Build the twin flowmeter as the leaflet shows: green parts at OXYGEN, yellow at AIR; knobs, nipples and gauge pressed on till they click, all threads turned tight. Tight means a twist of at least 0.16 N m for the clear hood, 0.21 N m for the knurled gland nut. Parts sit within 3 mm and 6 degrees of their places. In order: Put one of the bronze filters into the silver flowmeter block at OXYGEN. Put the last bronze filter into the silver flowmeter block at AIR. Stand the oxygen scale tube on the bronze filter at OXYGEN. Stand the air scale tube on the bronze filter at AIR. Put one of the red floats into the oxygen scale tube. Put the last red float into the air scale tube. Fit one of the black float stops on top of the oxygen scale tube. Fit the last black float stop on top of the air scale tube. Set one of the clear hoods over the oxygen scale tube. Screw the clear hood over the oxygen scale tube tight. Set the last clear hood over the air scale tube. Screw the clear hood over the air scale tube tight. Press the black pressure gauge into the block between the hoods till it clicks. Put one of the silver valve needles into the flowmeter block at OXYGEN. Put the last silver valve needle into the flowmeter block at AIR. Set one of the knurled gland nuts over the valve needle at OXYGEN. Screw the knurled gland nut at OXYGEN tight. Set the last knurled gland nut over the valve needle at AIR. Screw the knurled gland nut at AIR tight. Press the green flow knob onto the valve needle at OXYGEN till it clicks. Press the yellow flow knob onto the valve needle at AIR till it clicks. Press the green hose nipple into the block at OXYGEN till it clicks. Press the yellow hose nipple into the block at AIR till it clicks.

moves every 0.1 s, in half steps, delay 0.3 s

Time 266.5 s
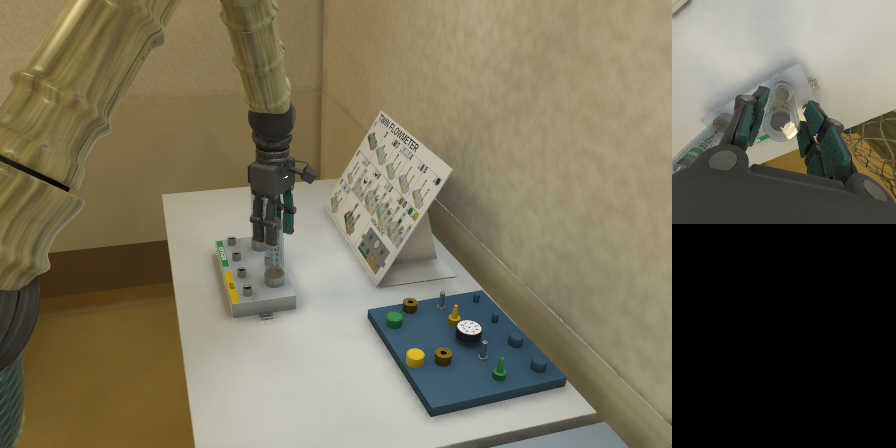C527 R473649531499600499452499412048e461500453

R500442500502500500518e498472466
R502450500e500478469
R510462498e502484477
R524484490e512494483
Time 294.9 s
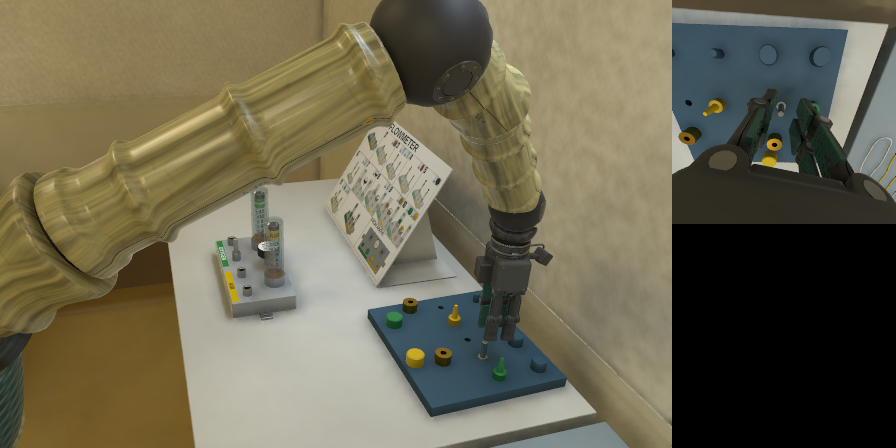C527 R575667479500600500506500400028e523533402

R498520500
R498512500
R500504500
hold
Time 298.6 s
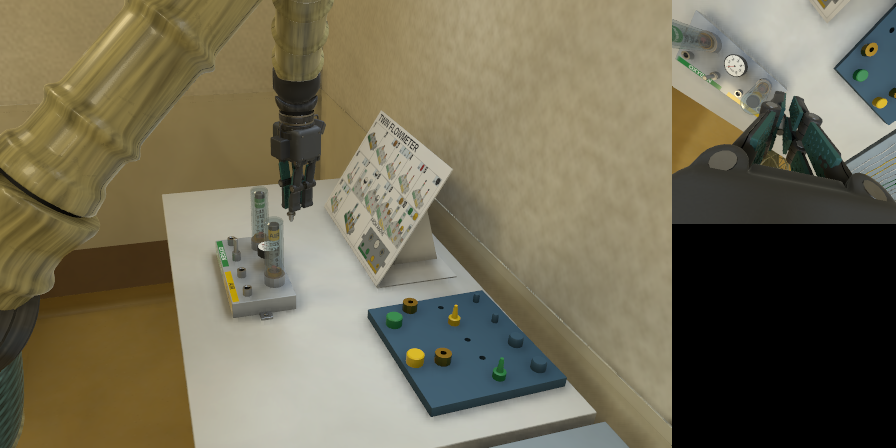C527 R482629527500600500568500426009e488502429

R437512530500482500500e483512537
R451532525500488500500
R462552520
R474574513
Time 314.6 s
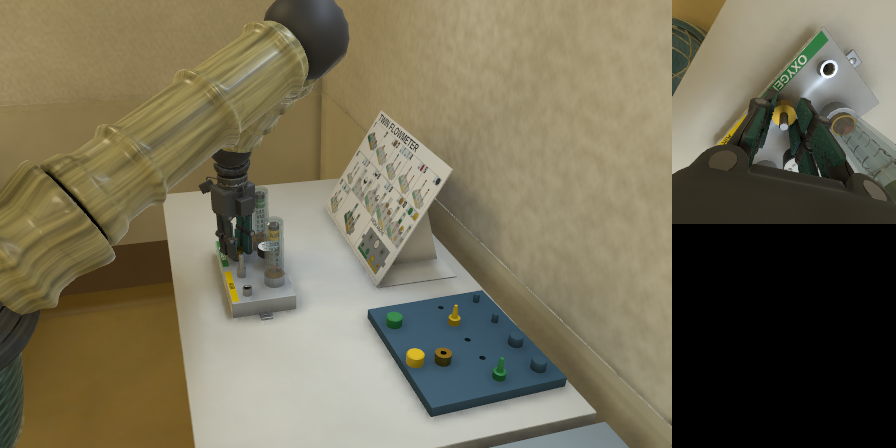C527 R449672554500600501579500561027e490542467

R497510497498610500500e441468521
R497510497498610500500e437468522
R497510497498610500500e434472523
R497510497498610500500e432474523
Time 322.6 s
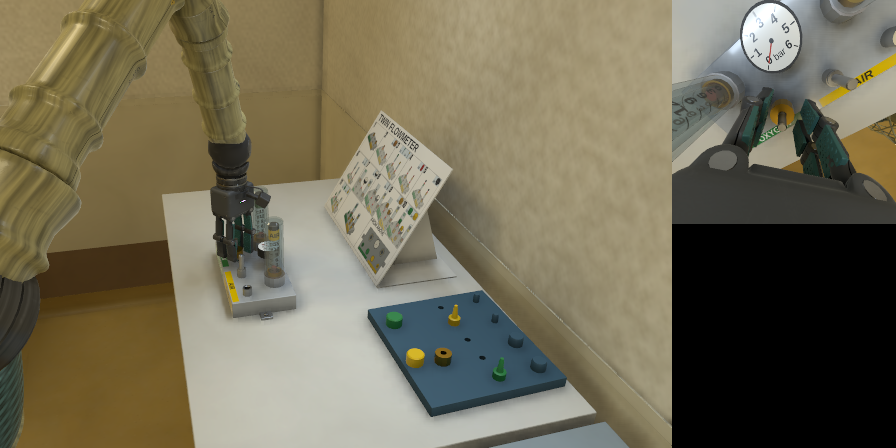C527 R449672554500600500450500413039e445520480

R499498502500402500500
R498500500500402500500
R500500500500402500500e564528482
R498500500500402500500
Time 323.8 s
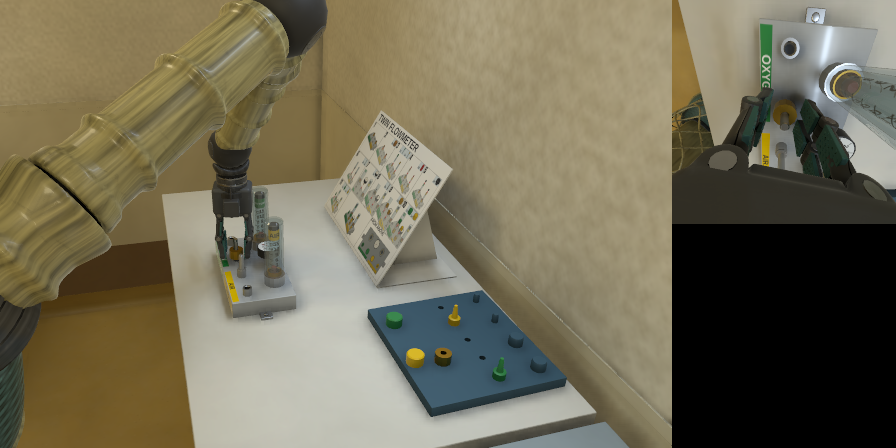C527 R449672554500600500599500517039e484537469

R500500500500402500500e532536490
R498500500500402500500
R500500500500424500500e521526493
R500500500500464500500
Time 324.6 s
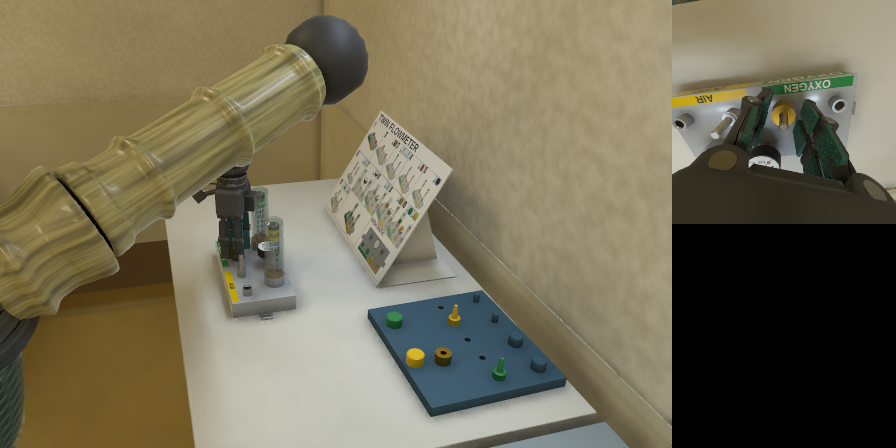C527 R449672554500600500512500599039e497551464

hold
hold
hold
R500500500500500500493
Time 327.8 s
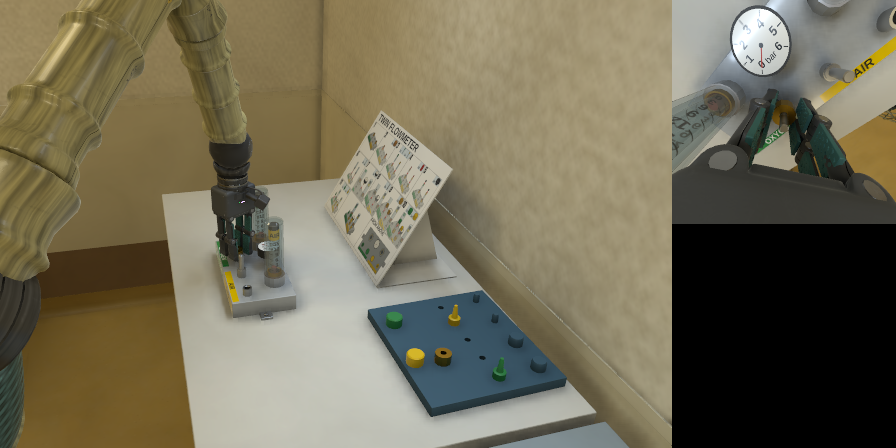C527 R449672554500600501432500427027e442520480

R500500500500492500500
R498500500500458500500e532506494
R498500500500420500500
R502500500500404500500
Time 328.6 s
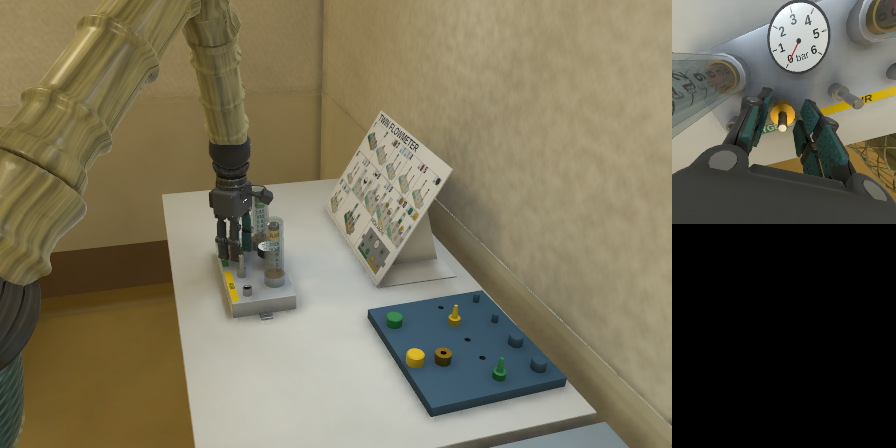C527 R449672554500600500476500403039e451521478

R498500500500402502500
R500500500500402502500
R500500500500402500500
R498500500500402500500e556536486
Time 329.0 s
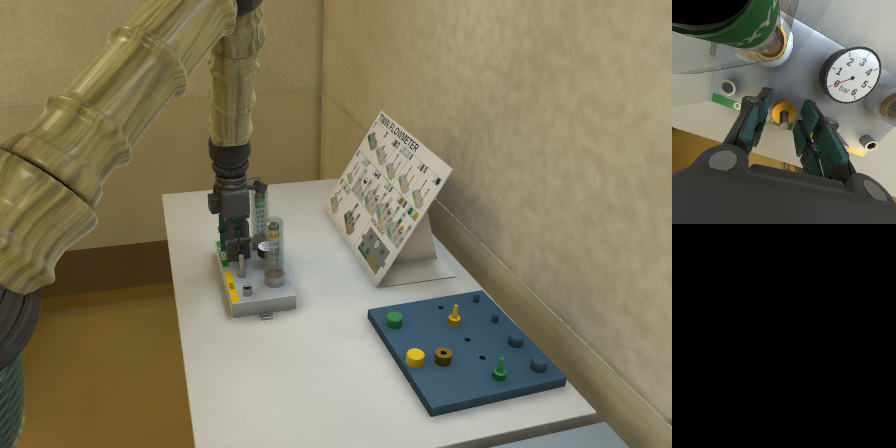C527 R449672554500600500549500413039e466526475

R500500500500402500500
R502500500500402500500e550538485
R500500500500402500500
R498500500500402500500e544538485
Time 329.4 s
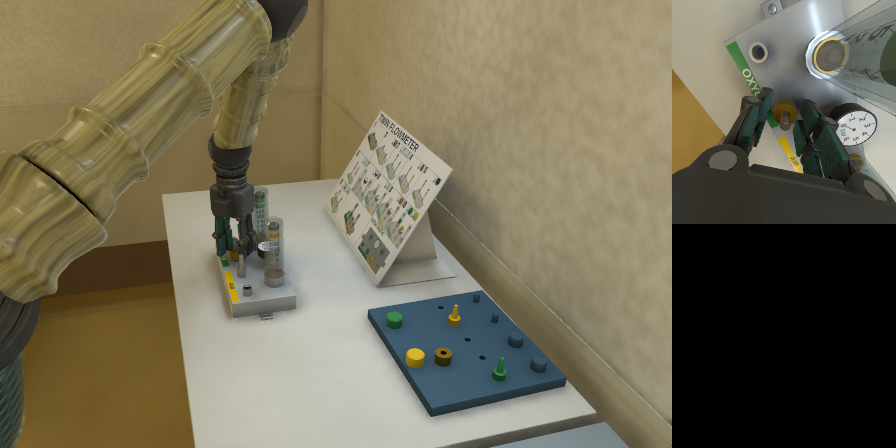C527 R449672554500600500595500470039e479533471

R498500500502400500500
R500500500502400500500e536536487
R500500500500402500500
R498500500500402500500e529534491
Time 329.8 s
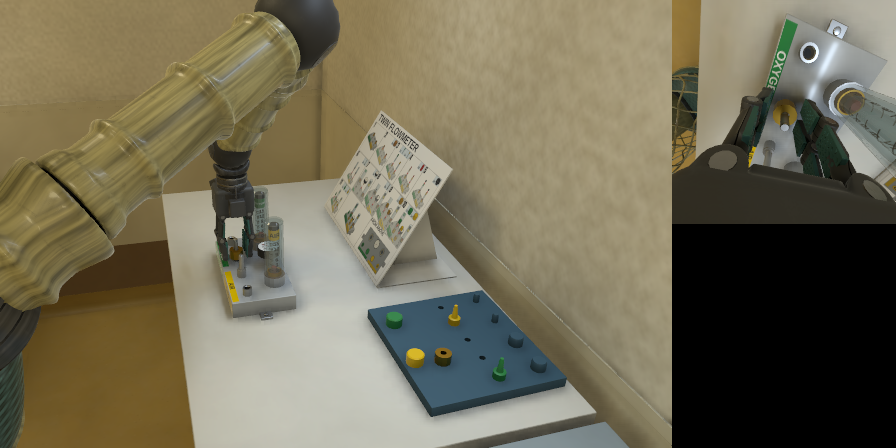C527 R449672554500600500590500543039e489541468

R498500500500408500500
R500500500500442500500e517520494
hold
hold
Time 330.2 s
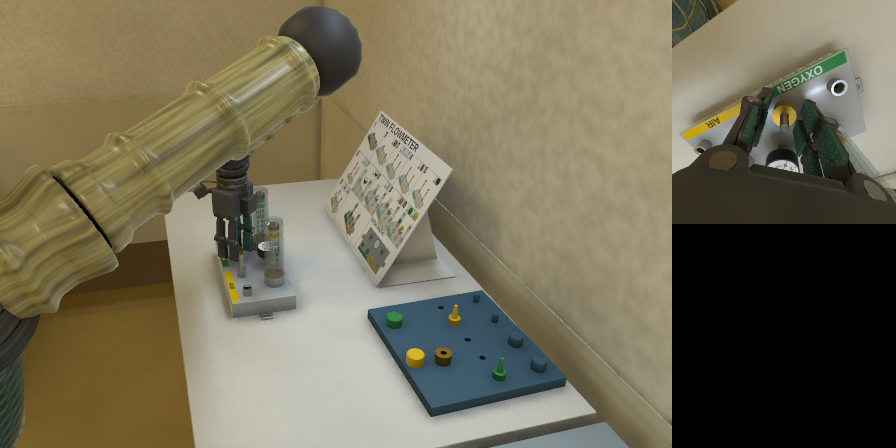C527 R449672554500600500536500593039e496549465

R498498500500500500483
hold
hold
hold
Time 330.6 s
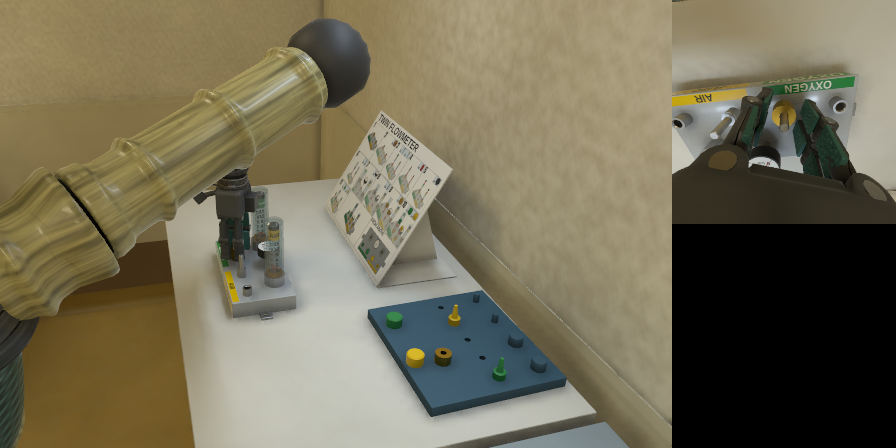C527 R449673554500600500511500599039e498551464

R498500500500508500500
R498500500500542500493
R498500500500580500504e479474507
R498500499500596500500
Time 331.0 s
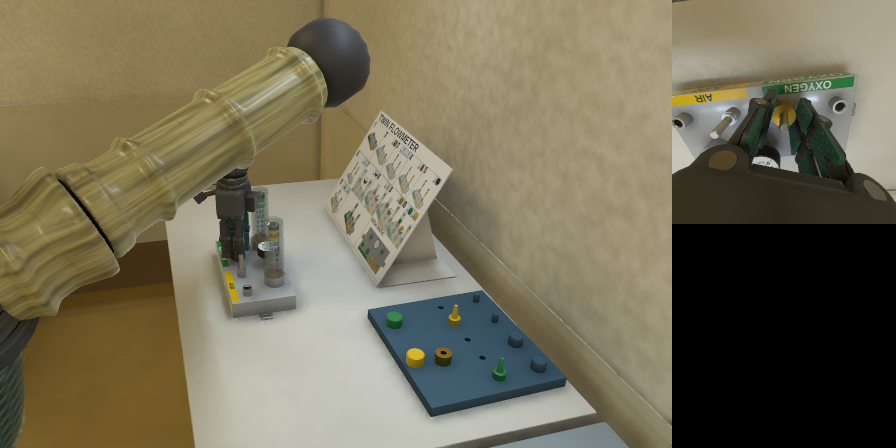C527 R449672554500600500511500599027e498551464

R498502499500598500500e470468512
R498502499500598500500
R498502499498600500500e464466513
R498502499498600500500
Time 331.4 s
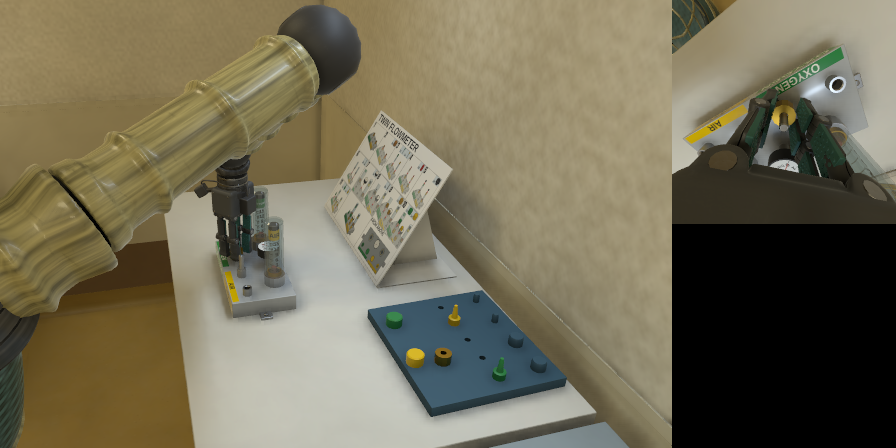C527 R449672554500600500557500582027e494546466

R497502497498598500500e458466513
R497502497498600500500
R497502497498598500500e451466517
R495502497498598499500e449468517
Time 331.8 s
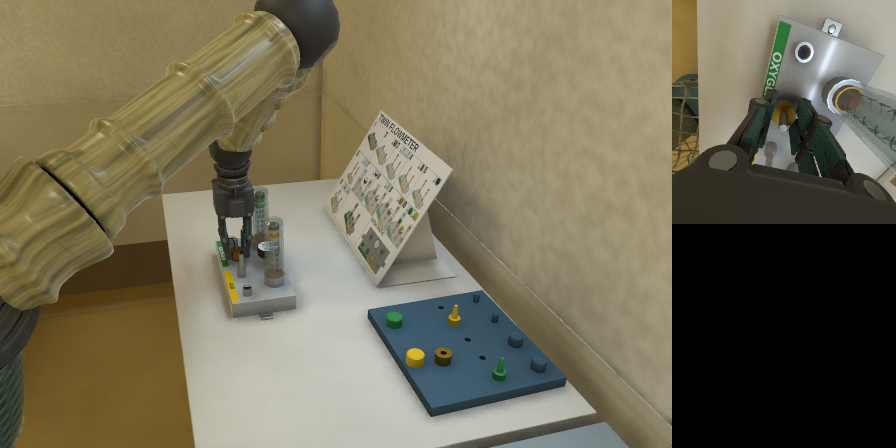C527 R449672554500600500598500520027e486539468

R495502497498600499500
R495502497500600500500
R495502497500598500500e438472518
R497502497498598500500
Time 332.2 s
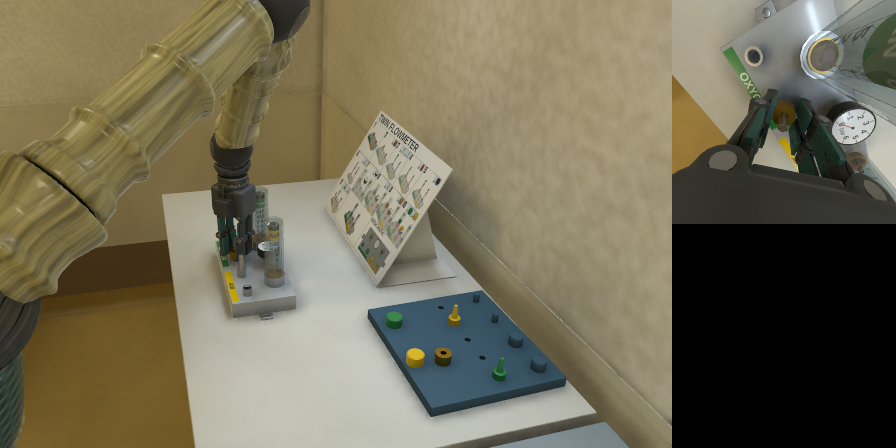C527 R449672554500600500586500448027e476531472

R497502497498600500500
R497504497498600499500e433480519
R495504497498598499500
R497504497498600500500
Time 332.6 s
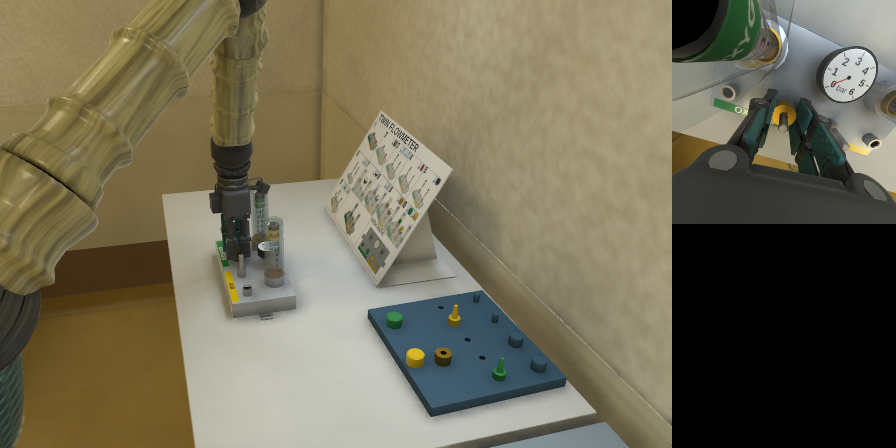C527 R449672554499600501527501404027e463525475

R497504497498592500500
R497504497498556499500e461496510
R497504497498520499500
hold
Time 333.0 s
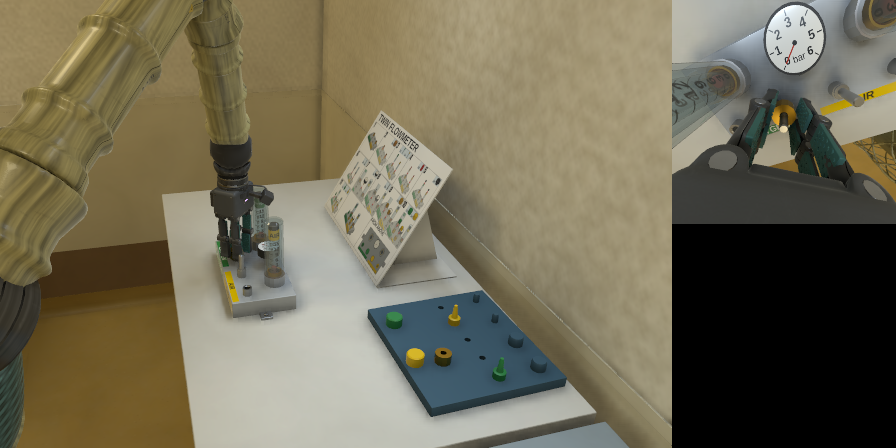C527 R449672554499600501453500412027e449521479

hold
R497504497498500500512
hold
hold
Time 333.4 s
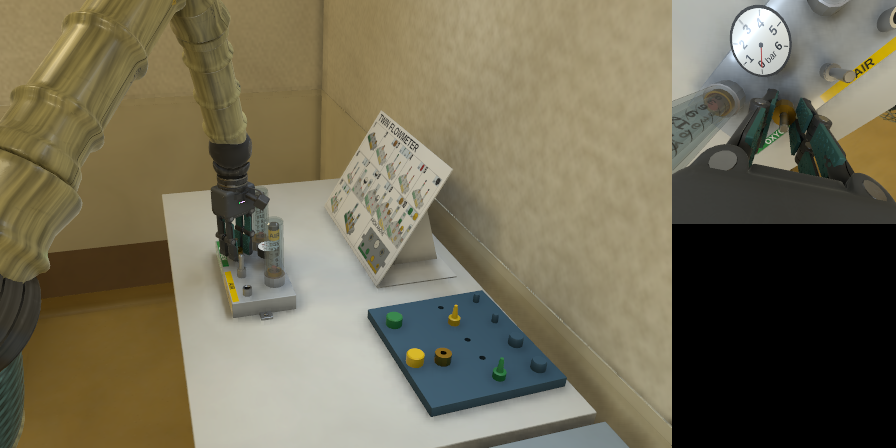C527 R449672554500600500432500427027e444520480

hold
R500498500500476500500
R500498500500436500500
R500500500500410500500
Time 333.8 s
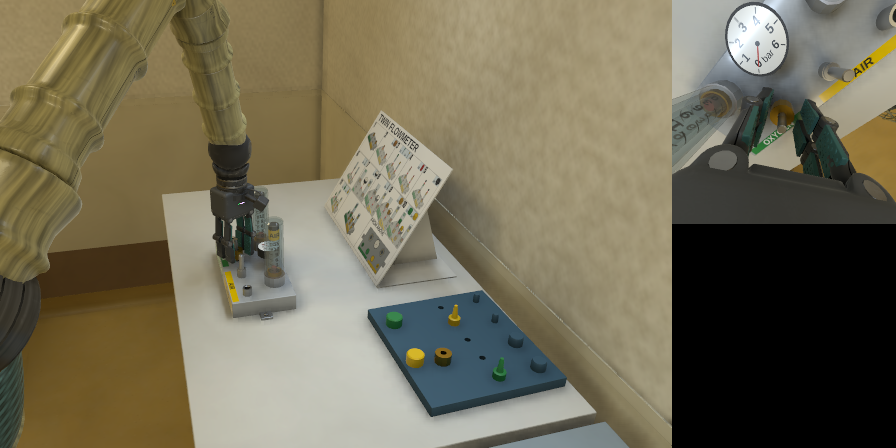C527 R449673554500600500432500427039e444520480

R500500500500402502500e570516484
R498500500500402502500
R500500500500402500500e568524483
R498500500500402500500
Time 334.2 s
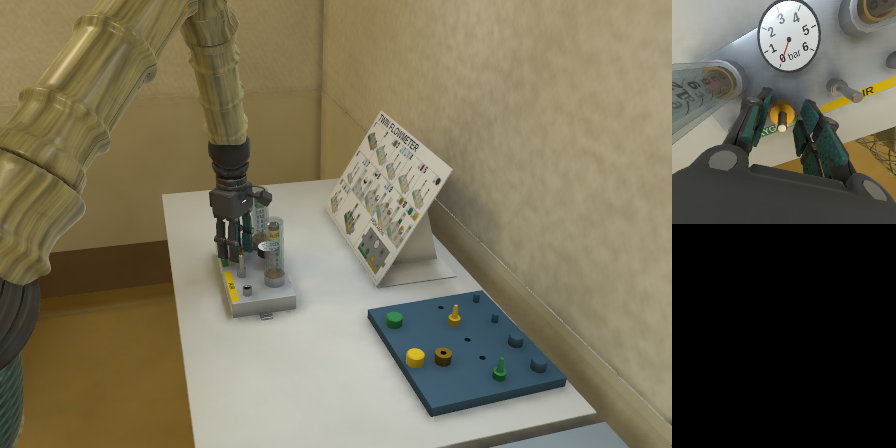C527 R449673554500600500467500406039e450521479

R500498500500402500500
R500500500500402500500e562530484
R500500500500402500500
R500500500500402500500e558536483
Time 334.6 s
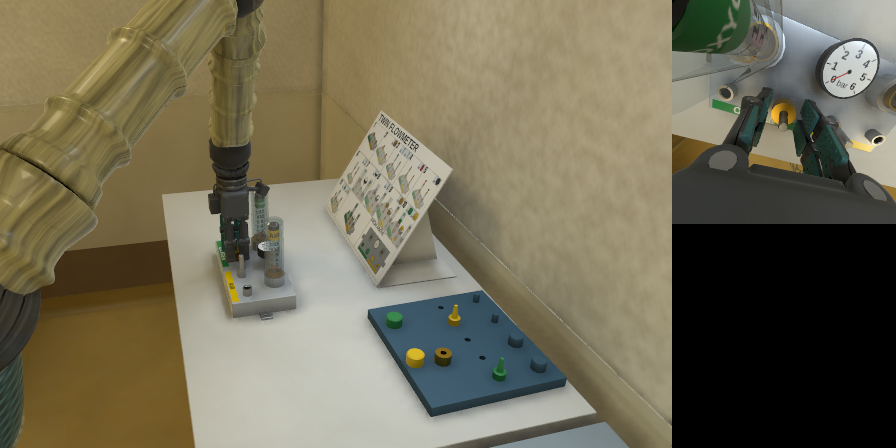C527 R449673554500600500541500409039e465526475

R500500500500402500500
R498500500500402500500
R499500502500402500500e548538486
R500500500500402500500
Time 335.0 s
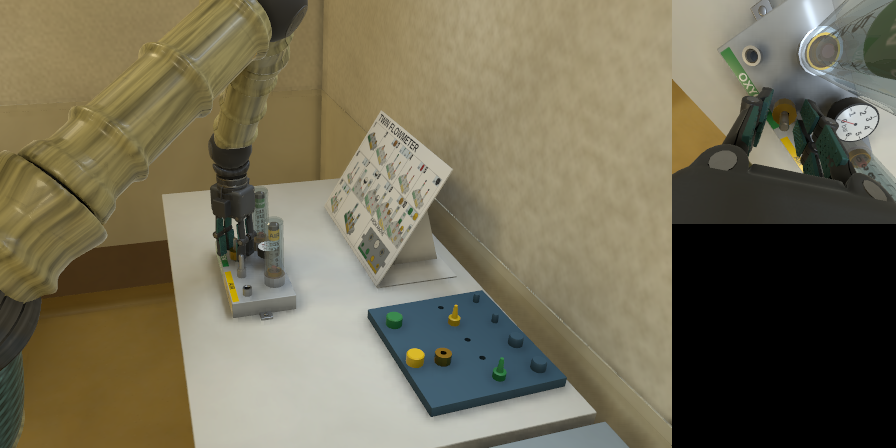C527 R449673554500600500592500461039e478533471

R500500500500402500500e542536485
R498500500500402500500
R498500500500402500500e534536487
R500500500500402500500
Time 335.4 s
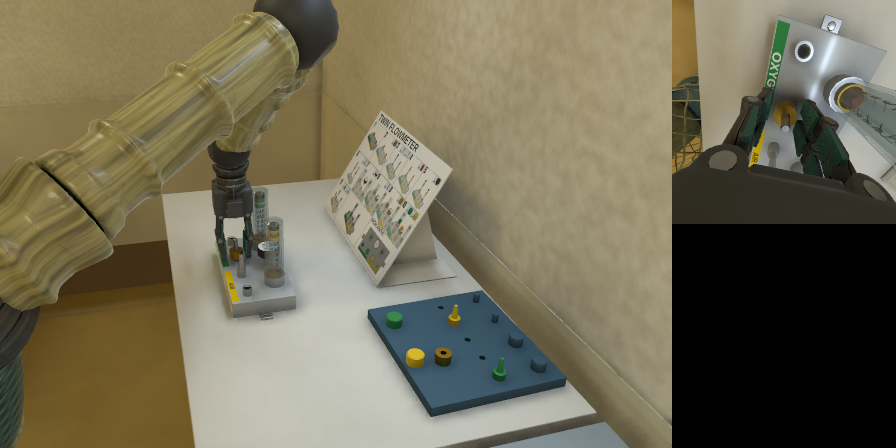C527 R449673554500600500594500535039e488541468

R502500500500402500500e530534488
R498498500500424500500
R498500500500464500500
R498500500500490500500
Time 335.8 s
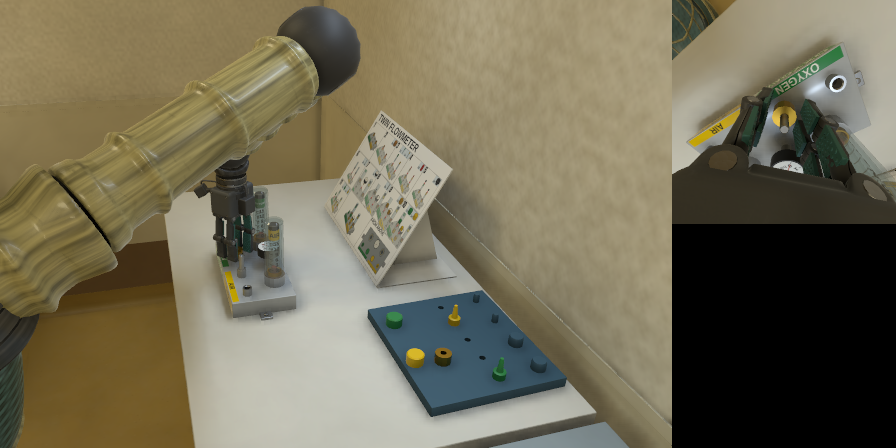C527 R449673554500600500545500589039e495549465

hold
R500500500500500500483
hold
hold
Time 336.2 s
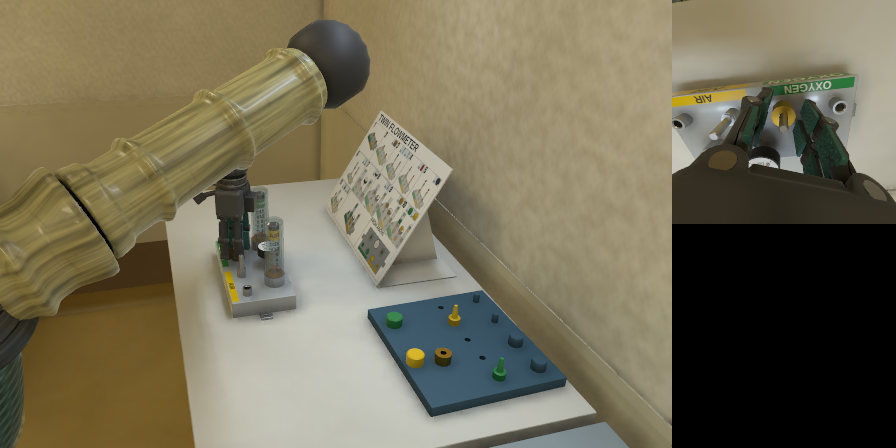C527 R449673554500600500511500599039e498552464

hold
R498500500500524500500
R498500500500564500493e486480503
R498500499500590500504
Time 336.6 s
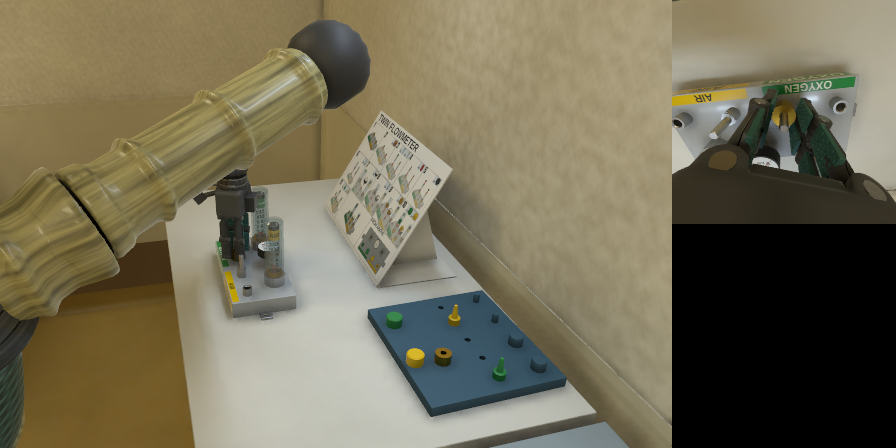C527 R449673554500600500511500599027e498552464

R498500499500598500500e473468509
R498500499500598500500
R498500499500598500500e468466510
R498500499500598500500
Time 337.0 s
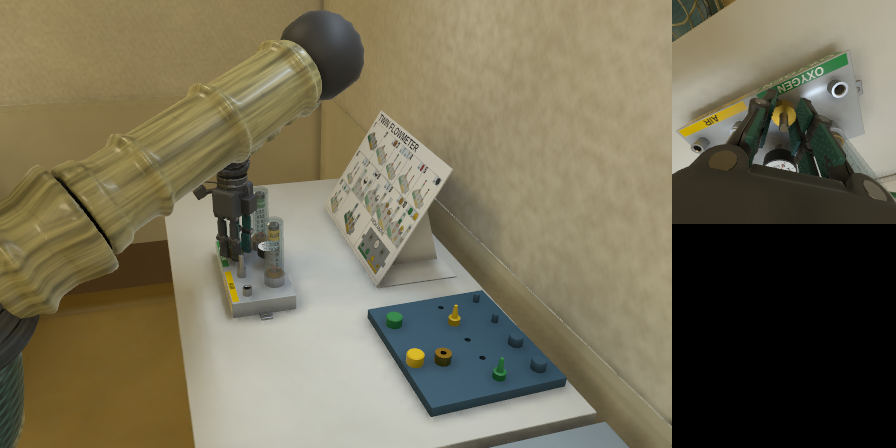C527 R449673554500600500550500587027e495548465

R498502499500600500500e462464512
R497502497500598500500
R497502497500598500500
R497502497498598500500e449466517
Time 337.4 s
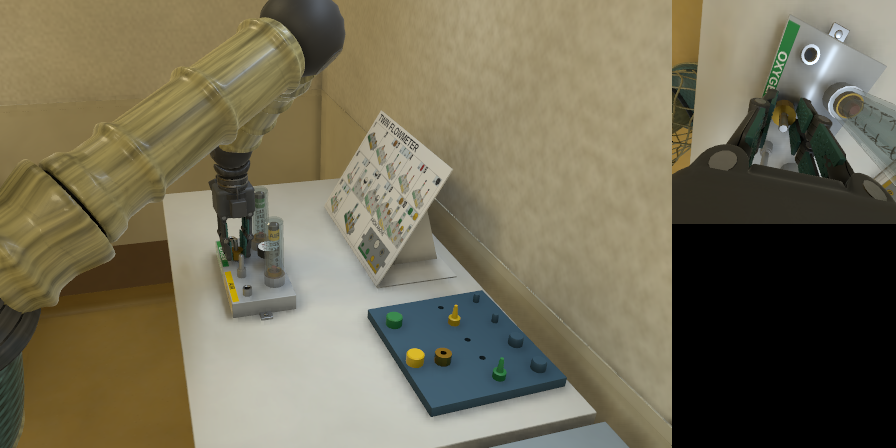C527 R449673554500600500596500529027e488541468

R495502497498600500500
R495502497498600500500e443468518
R495502497498598499500
R497502497498598499500e438474518
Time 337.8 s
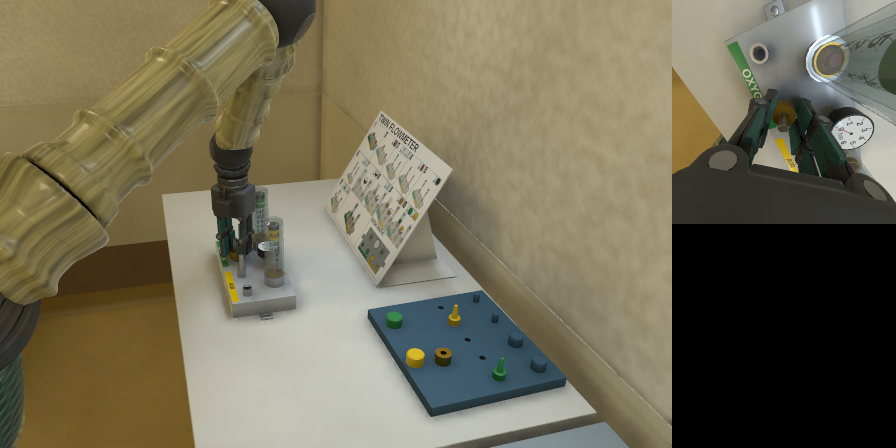C527 R449673554500600500590501456027e478533471

R497502497498600500500
R497502497498598500500
R497502497498598499500e433480519
R497504497498600499500
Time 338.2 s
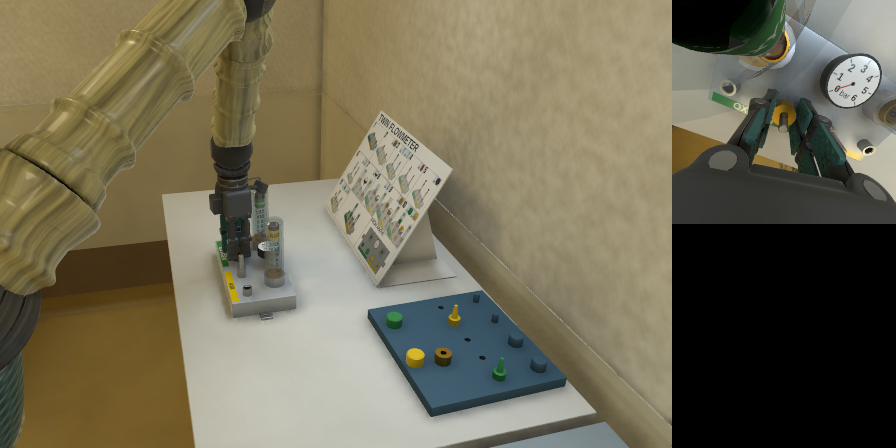C527 R449673554500600500535500406027e466526475

R497504497498600499500
R497504497498576499500
R497504497498536499500
hold
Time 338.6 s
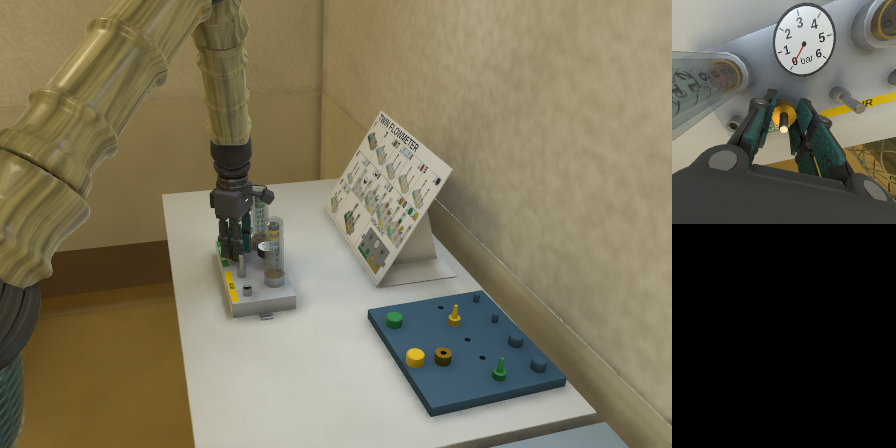C527 R449673554499600501462500408027e452522478

hold
R497504497498498500512
hold
R500502498
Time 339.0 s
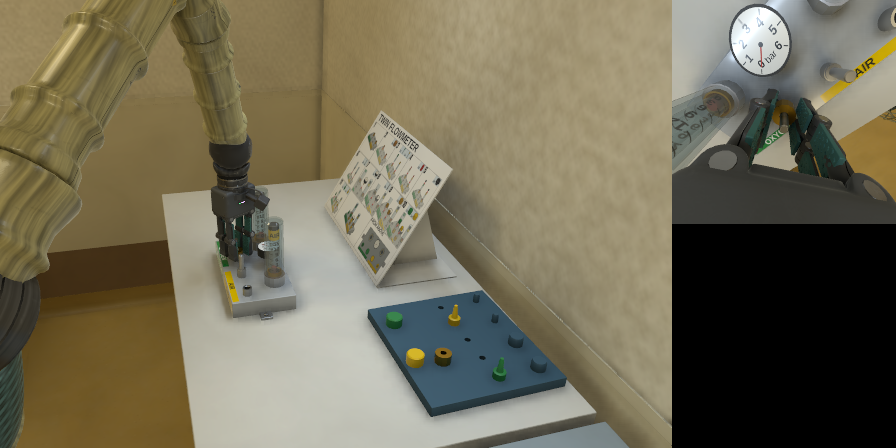C527 R449673554500600500432500427027e444520480

R500498500500500500500
R500498500500494500500e512500497
R500500500500466500500e529504493
R500500500500436500500
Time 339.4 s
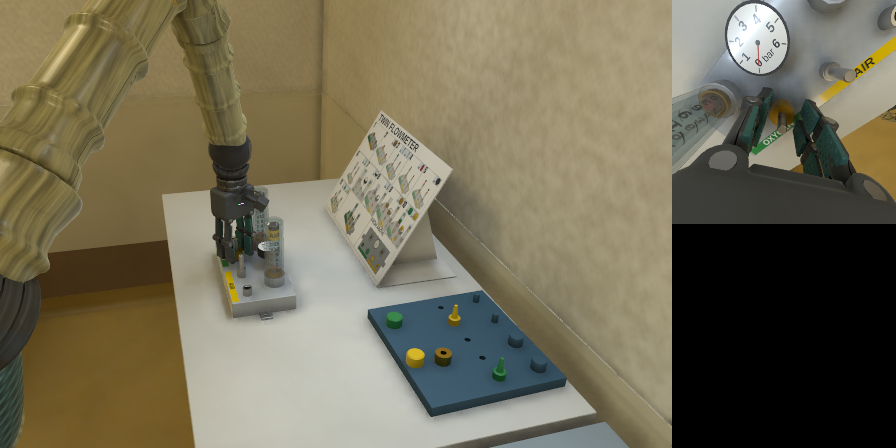C527 R449673554500600500432500426039e444520480

R500500500500422500500
R500500500500418500500e558514485
R498500500500418500500
R500500500500426500500
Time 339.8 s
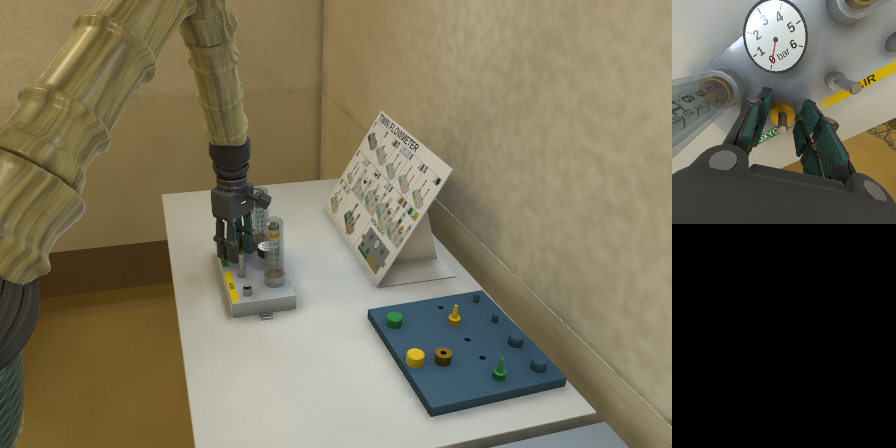C527 R449673554500600500453500412039e449521479

R500500500500454502500
hold
R498498500
R498498500500502500483
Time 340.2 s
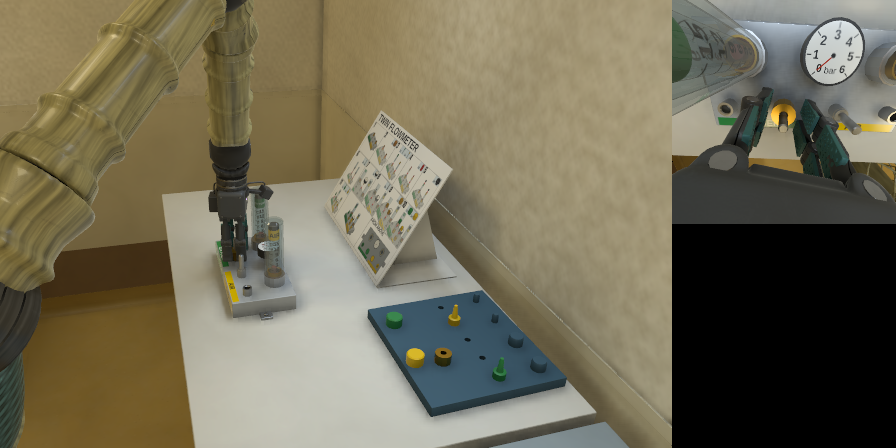C527 R449673554500600500512500401039e460524476

hold
hold
hold
R500500498500504500500
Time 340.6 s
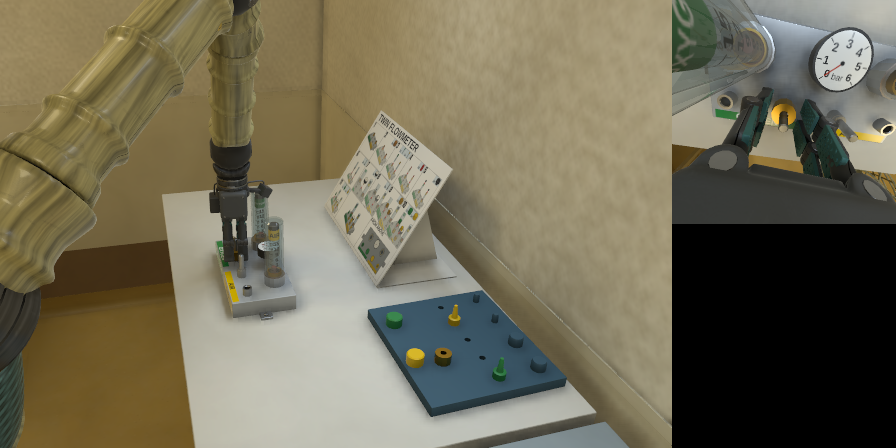C527 R449673554500600500518500402038e462525476

R500500498500528500493e484494504
R500500498500556498504
R500500498500568498500
R499502496500566500500e461490510
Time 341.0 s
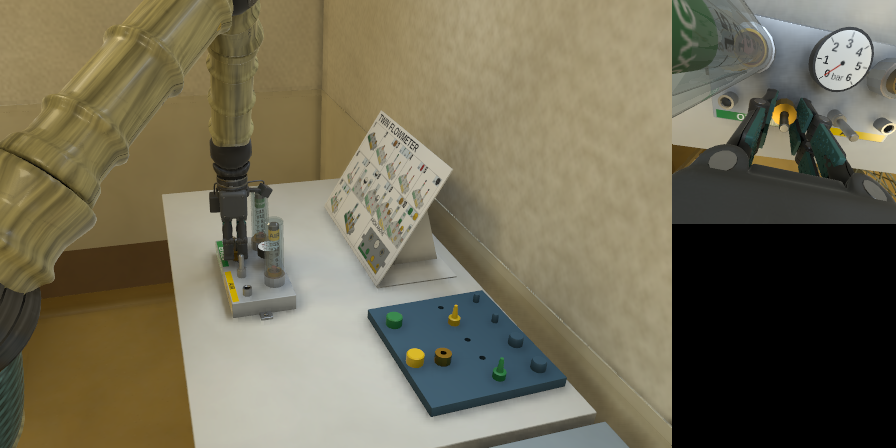C527 R449673554499600500517500401027e462525476

R499500496500542500500
hold
R499500496498506500500
hold
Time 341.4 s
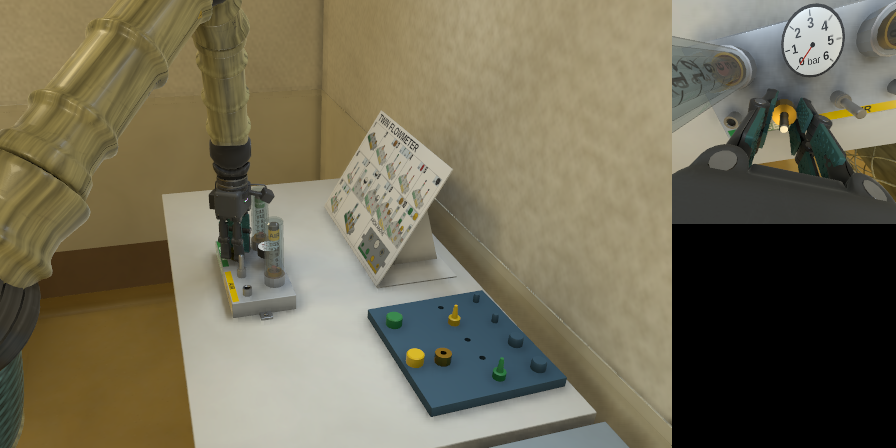C527 R449673554500600500474500404027e454522478

hold
hold
R497500497498502500513
hold
